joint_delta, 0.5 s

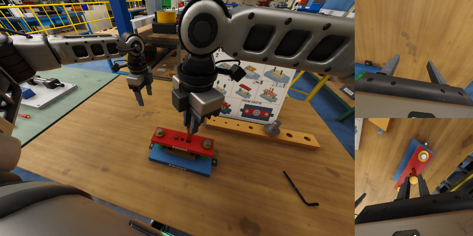R joints 101 5 -83 102 103 -95 -39, 320 58 172, 0 0 -100, -68 -74 0, 21. L joints 101 55 -103 91 -83 86 -51, 481 300 93, 0 0 -100, 100 5 0, 72. Torso joints 414. Base. Head 19 46. Camera 116 26 409, 66 22 -72, 32 -95 0

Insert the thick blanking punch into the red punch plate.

R461506467520456533505480 B500500500 E500500
